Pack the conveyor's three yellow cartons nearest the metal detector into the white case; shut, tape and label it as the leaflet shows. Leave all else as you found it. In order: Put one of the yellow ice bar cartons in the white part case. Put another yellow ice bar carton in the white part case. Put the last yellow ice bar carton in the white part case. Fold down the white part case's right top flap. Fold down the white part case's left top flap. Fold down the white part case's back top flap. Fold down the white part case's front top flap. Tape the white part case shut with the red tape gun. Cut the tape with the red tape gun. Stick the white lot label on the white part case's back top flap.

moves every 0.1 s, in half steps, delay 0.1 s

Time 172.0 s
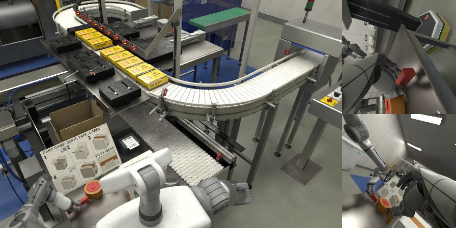C538 R451770443442579522426439528059t513514634i525588635m507589635r489589632e583766435 L369829454535578551417501556020t515470634i525434636m506433634r488447627e361744376

Lt500502500i500496500m500497500r500496500
Lt499506500i500492500m500492500r500489502
Lt499507500i500490500m500487501r500486503
Lt499508500i500489500m500487501r500483503
Lm500492501r500487502
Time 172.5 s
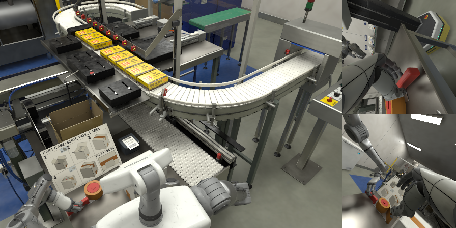C538 R451770443442579522426439528059t513514634i525588635m507589635r489589632e583766435 L369829454535579551417500556037t514476634i525424636m507422634r488433630e361744376

Lm500498501r500488501
hold
Lr500495500
hold
hold
hold
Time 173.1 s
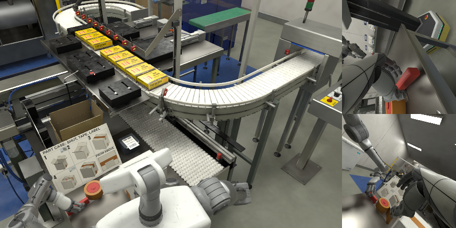C538 R451770443442579522426439528059t513514634i525588635m507589635r489589632e583766435 L369829454535579551417500556046t514480634i525419636m507418636r488418631e360744376

hold
L501498498
L499498497
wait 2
L501494498
L501476498e488486496
L503458499e478476486
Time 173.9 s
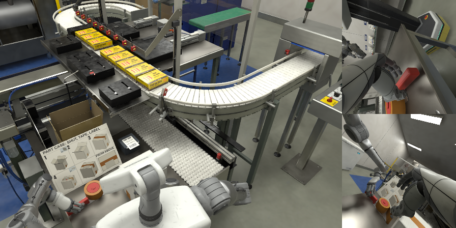C538 R451770443442579522426439528059t513514634i525588635m507589635r489589632e583766435 L369828454535579551417500556046t514480634i525419636m507418636r488418631e360744376

L501448498
L501442498
L503418499
L504392500e463450472
L512382499e463442472
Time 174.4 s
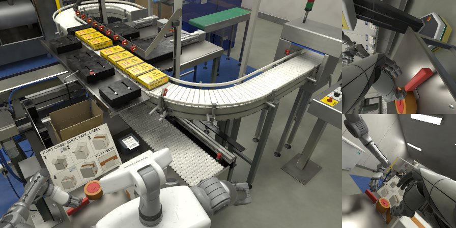C538 R451770443442579522426439528059t513514634i525588635m507589635r489589632e583766435 L369813454534579551417500555046t514480634i525419635m507418636r488418631e352737369

L520384501e470444480
L529384506e477448488
L535386506e482452491
L536398505e487458495
L531414505e492466503
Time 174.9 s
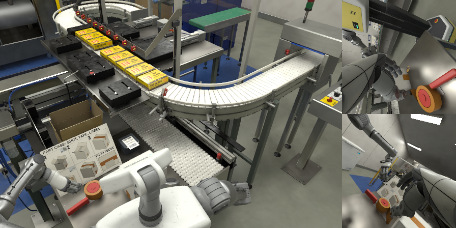C538 R451770443442579522426438528059t513514634i525588635m507589635r489589632e583766435 L374782455534579551417500555046t514480634i525419635m507418636r488418631e343721362

L521440502e496476504
L513464502
L507482499
L504490500
hold
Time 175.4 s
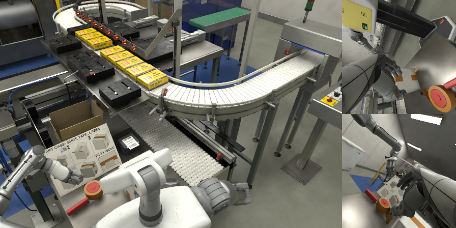C538 R451770443442579522426439528059t513514634i525588635m507589635r489589632e583766435 L379768456534579551417500556046t514480634i525419635m507418636r488418631e342715362

hold
hold
B501496502
B503486509
B507472519
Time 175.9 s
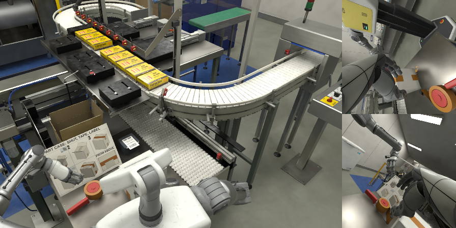C538 R451770443443579522426439527059t513514634i525588635m507589635r489589632e583766435 L379768456534579551417500555046t514480634i525419635m507418636r488418631e342715362

B510459527
B513449533
B514445536
B514447535
B512454531
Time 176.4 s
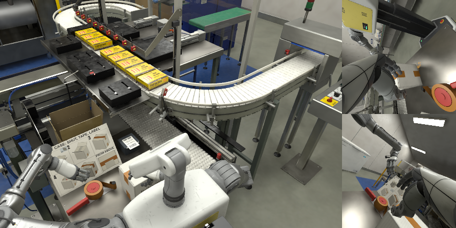C538 R459770456440579515423438519059t513514634i525588635m507589635r489589632e590765460 L387768461528579555411500545046t514480634i525419635m507418636r488418631e358715362

B509464524
B505477515
hold
hold
hold
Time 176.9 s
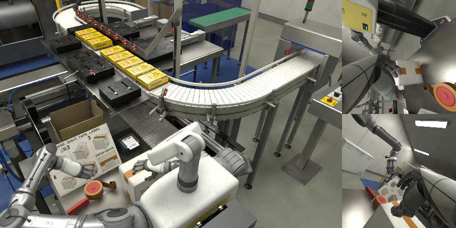C538 R462770462439579511422438514059t513514634i525588635m507589635r489589632e593766478 L389768463525579556408500540046t514480634i525419635m507418636r488418631e369715363

hold
hold
hold
hold
hold
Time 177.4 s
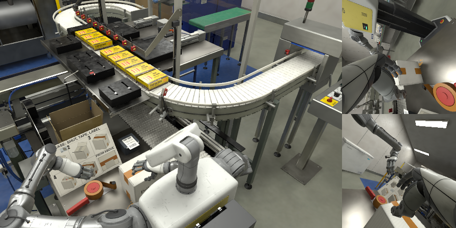C538 R461770462439579511422438514059t513514634i525588635m507589635r489589632e593766478 L389768463525579556408500540046t514480634i525419635m507418636r488418631e369715363

hold
Rt500498501i500503501m500498500
Rt499492502i498509502m499484493r499490497
Rt497485501i494517501m499466474r499466482
Rt497481499i494516499m500463455r500458461
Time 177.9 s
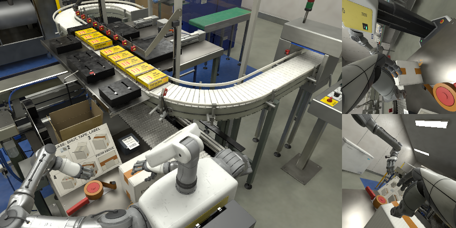C538 R461770462440579511422439514062t512508635i523595637m506578631r488582630e593766478 L389768463525579556408500540046t514480634i525419635m507418636r488418631e369715363

Rt498485498i496513498m500479459r501469449
Rm501492474r501490463
Ri498504499m501497492r501498481
Rm500499495r501500493
R502498501t500501500i498499500
